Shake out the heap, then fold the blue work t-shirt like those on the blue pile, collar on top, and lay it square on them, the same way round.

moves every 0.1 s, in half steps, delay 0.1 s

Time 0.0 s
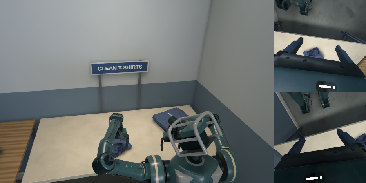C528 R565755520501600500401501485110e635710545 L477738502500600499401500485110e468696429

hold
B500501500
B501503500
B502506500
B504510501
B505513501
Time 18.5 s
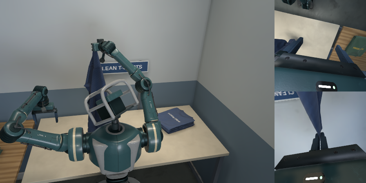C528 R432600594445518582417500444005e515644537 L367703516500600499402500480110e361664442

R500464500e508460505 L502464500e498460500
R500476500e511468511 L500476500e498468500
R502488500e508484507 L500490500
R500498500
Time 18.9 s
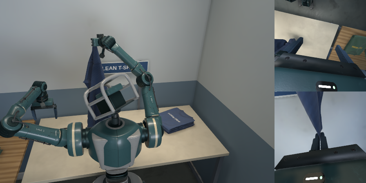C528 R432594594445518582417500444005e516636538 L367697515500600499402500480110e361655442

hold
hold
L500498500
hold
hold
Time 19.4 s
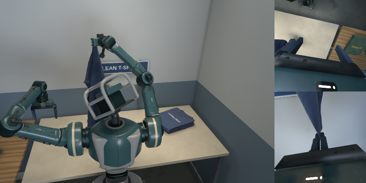C528 R432594594445518582417500444005e516635539 L367697516500600499402500480110e361655442

hold
hold
hold
R500498500
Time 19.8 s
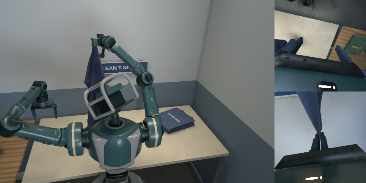C528 R432594594445518582417500444005e516635539 L367697516500600499402500480110e361655442

hold
hold
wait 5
R500546500
R500596500
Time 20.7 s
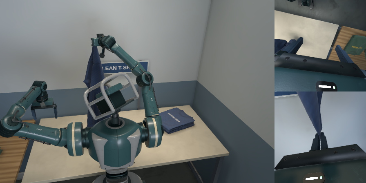C528 R432594594445518582417500444005e516635538 L367697516500600499402500480110e361655442

R502618504
R502616502
R498600498
R498556498
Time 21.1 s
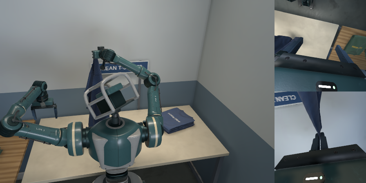C528 R432617594445517582417500444005e529642549 L367697516500600499402500480110e361655442

R500502500
R500442500
R500398498
R500384496
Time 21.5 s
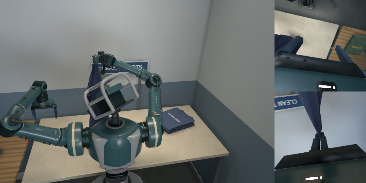C528 R432619594445518582417500444005e529643549 L367697516500600499402500480110e361655442

R500384496
R500406498
R500452500
R500508502
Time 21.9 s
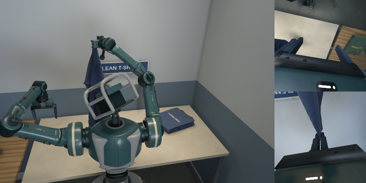C528 R432595594445519581417500444005e517635539 L367697516500600499402500480110e361655442

R502564504
R504604504
R502616502
R500614500
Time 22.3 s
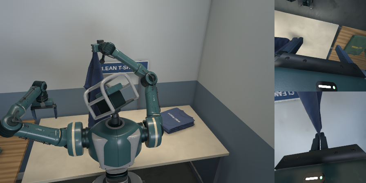C528 R432606594445517582417500444005e525639545 L367697516500600499402500480110e361655442

R498584498
R498538498
R500476498
R500422500
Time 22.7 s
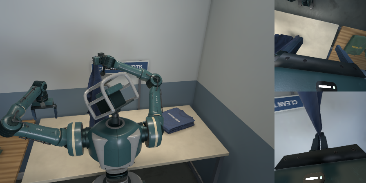C528 R432624594445517582417500444005e532644550 L367697516500600499402500480110e361655442

R500390498
R500384498
R500386498
R500424498
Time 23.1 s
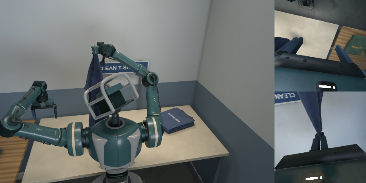C528 R432604594445519581417500444005e523638543 L367697516500600499402500480110e361655442

hold
R502532504
R502584504
R502612504
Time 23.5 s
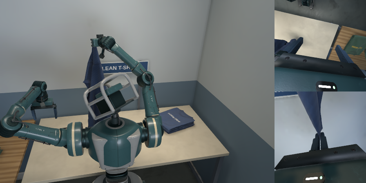C528 R432597594445518582417500444005e519636540 L367697515500600499402500480110e361655442

R500616500
R498608498e539536541
R500566498
R500514500
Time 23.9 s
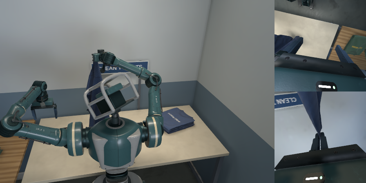C528 R432621594445517582417500444005e531643550 L367697516500600499402500480110e361655442

R500452500
R500406498
R500384496
R498384498
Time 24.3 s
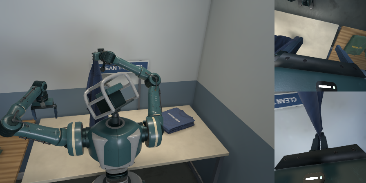C528 R432614594445518582417500444005e528641547 L367697516500600499402500480110e361655442

R500398500
R500442500
R502482500
hold
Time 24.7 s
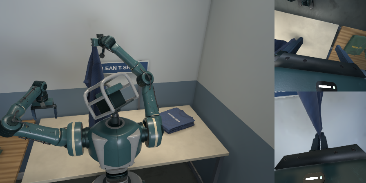C528 R432594594445519581417500444005e516635538 L367697515500600499402500480110e361655442

hold
hold
hold
hold
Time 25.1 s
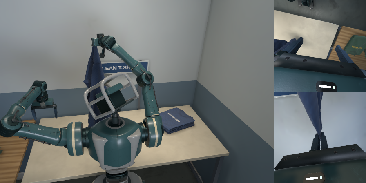C528 R432594594445518582417500444005e517635538 L367697516500600499402500480110e361655442

hold
hold
hold
hold
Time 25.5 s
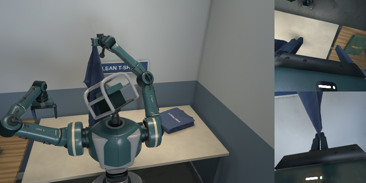C528 R432594594445518582417500444005e517635538 L367697516500600499402500480110e361655442

hold
hold
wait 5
L500500506502504500500
L497502514506506498497
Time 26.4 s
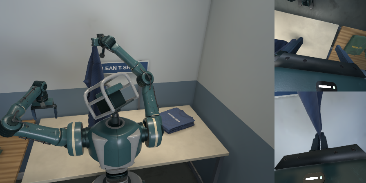C528 R432594594445518582417500444005e517635538 L367697516500600499402500481110e361655442

L494504524512510499500
L494506532516514499495
L495508538518518497500
L495508542518520497500
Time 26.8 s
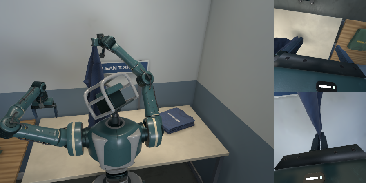C528 R432594594445518582417500444005e517635538 L366698521502600508401503490110e358658443

L493508544520520498496
L493508544520520498495
L495508544520520498500
L495508542520520498497
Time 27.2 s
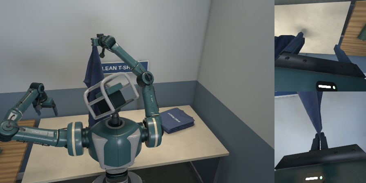C528 R432594594445518582417500444005e517635538 L365700531506597522400505506100e353665446

L495508542522520498500
L495508542522522498500
L497508540520522498500
L497508540520520498495
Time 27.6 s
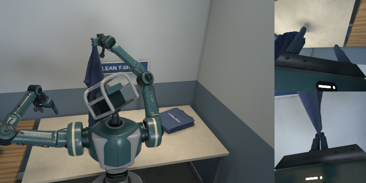C528 R432594594445518582417500444005e517635538 L364702540513592536403505523097e349674449

L497508540522520498500
L497508540520520498500e489532511
L497508538520520498500
L497508538520520498495
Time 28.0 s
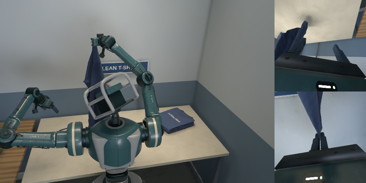C528 R432594594445518582417500444005e517635538 L363704549522586547408503538092e346682452

L499506538519520493500
L503508536517520487500
L505508537515520485500
L507508535515518485495
